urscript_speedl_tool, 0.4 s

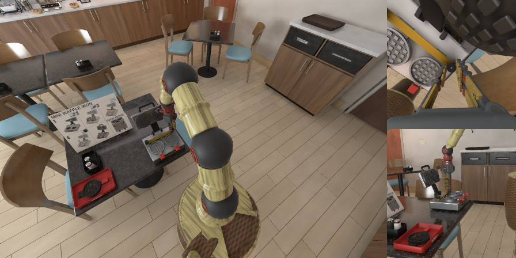R -158 869 636, -1 100 0, 23 0 97, 25. Camera 1732, 0 81 59, 100 0 0

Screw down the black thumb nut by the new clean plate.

speedl(in_tool([-0.001, 0.000, 0.000, 0.00, -0.02, 0.84]), a=5)
rq_move(187)
